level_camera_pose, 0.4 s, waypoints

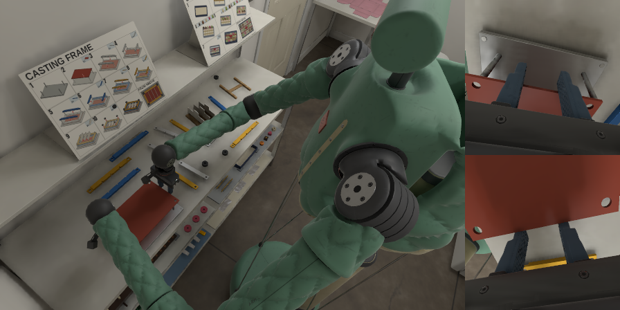R -148 1132 706, -1 100 -3, -83 1 56, 39. L -299 1136 489, 6 100 6, -83 1 56, 41. Base. Camera 2027, 9 78 62, 99 -12 0
R463783427499600497417501556039 L425784372506600506417501556041 B500500500

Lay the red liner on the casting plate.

R463783427499600496417501556039 L426784372506600506417501556041
